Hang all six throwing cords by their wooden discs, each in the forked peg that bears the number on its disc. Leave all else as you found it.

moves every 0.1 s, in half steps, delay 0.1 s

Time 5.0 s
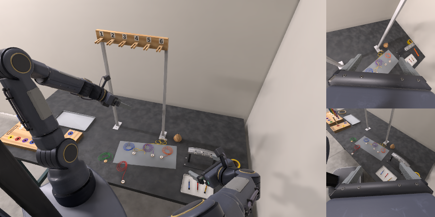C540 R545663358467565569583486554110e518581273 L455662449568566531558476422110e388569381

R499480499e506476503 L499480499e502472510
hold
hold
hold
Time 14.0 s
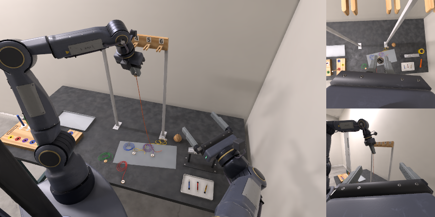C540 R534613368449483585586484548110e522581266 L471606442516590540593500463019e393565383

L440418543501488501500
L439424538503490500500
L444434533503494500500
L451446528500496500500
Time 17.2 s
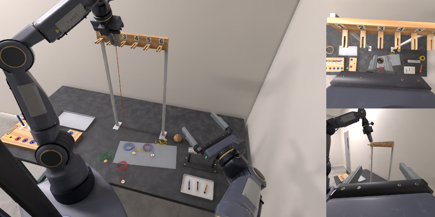C540 R534613368449483585586484548110e522581266 L452583455513590542596500470019e393565384

L507512534
L507512539503500500500
L505508541
L507502539e541500512
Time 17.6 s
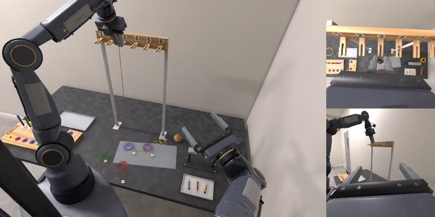C540 R534613368449483585586484548110e522581266 L454585464512590542596501470019e399565386

L508500535
L508500529
L503502523
L500502511500500500514
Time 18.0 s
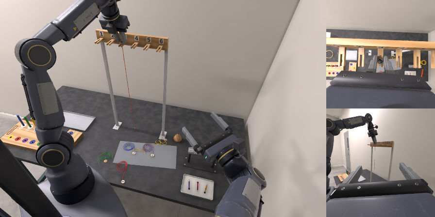C540 R534613368449483585586484548110e522581266 L456586470512590542596501470019e406566388

hold
hold
hold
hold
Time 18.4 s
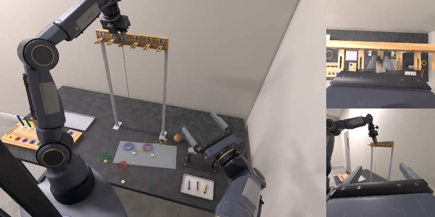C540 R534613368449483585586484548110e522581266 L456586471512590542596501470033e407566389

hold
hold
hold
hold
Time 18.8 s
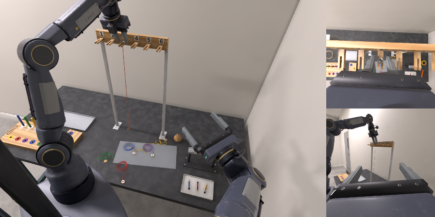C540 R534613368449483585586484548110e522581266 L456586471512590542596501470033e407566389

hold
hold
L499500499
hold
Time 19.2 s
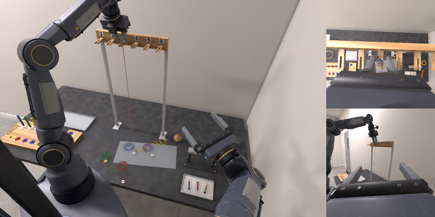C540 R534613368449483585586484548110e522581266 L456586471512590542596501470033e407566389

hold
hold
hold
hold
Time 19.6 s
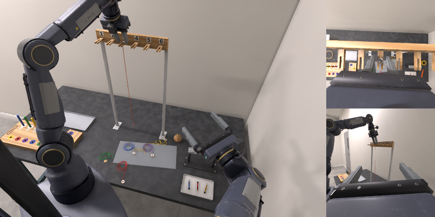C540 R534613368449483585586484548110e522581266 L456586471512590542596501470033e407566389

hold
hold
hold
hold
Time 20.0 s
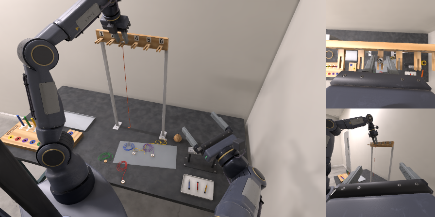C540 R534613368449483585586484548110e522581266 L456586471512590542596501470033e407566389

hold
hold
hold
hold
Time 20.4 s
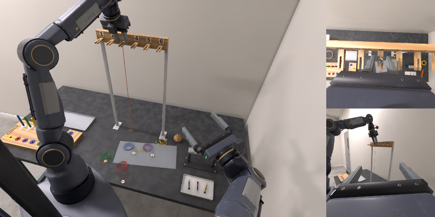C540 R534613368449483585586484548110e522581266 L456586471512590542596501470033e407566389

hold
hold
hold
hold
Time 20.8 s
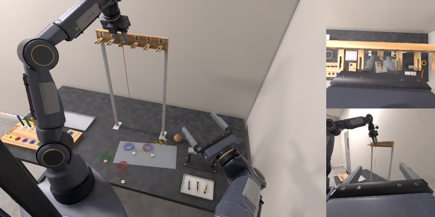C540 R534613368449483585586484548110e522581266 L456586471512590542596501470033e407566389

hold
hold
hold
hold
